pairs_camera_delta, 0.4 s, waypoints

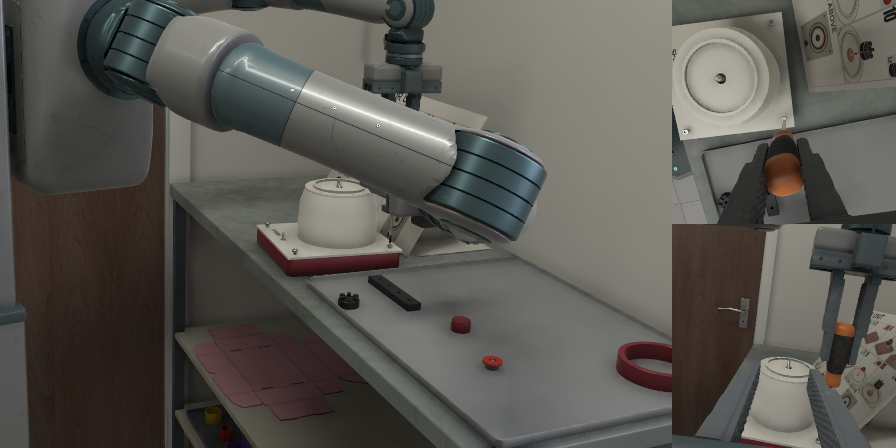R 76 -74 1519, -42 -23 88, 91 -7 42, 50. L 106 -115 1643, -5 96 28, 93 -6 37, 29. Base. Camera 554, 5 -96 -28

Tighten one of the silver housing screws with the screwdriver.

R: position x=+0 y=+0 z=+0 | L: position x=+2 y=-1 z=+1 rotation rx=+3.4 ry=-59.5 rz=-17.8 grip=-10 | base forward=+0 left=+0 turn_left=+0.0
